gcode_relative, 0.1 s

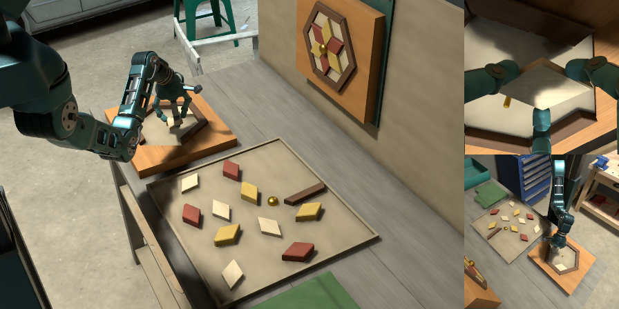R 461 368 91, 0 -1 -100, -95 -31 0, 50, tips 0 -32 152, 29 17 152, -30 17 152. Base. Camera 43 -1060 1098, 31 72 -62, 90 -43 -6

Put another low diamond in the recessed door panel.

G91 G1 X-13.9 Y22.7 Z-0.8 A-0.1 B-0.2 C3.1 S35.4
